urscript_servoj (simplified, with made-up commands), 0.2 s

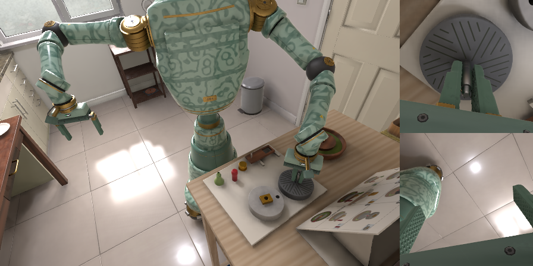R joints 70 107 -82 121 113 -88 42, 260 -503 253, 0 0 -100, -1 -100 0, 110. L joints 56 34 -73 72 89 -91 29, 498 247 63, 0 0 -100, -57 -82 0, 13. Torso joints 434. Base. Camera 928 -99 738, -75 3 -66, 14 98 -11
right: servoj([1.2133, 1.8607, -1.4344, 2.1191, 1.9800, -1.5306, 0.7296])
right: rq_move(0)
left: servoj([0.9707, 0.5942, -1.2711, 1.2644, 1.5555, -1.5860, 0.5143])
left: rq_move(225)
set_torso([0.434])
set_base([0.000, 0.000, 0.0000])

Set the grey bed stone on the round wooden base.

right: servoj([1.2135, 1.8621, -1.4353, 2.1197, 1.9796, -1.5292, 0.7282])
left: servoj([0.9820, 0.6056, -1.2690, 1.2883, 1.5747, -1.6091, 0.5315])
left: rq_move(255)
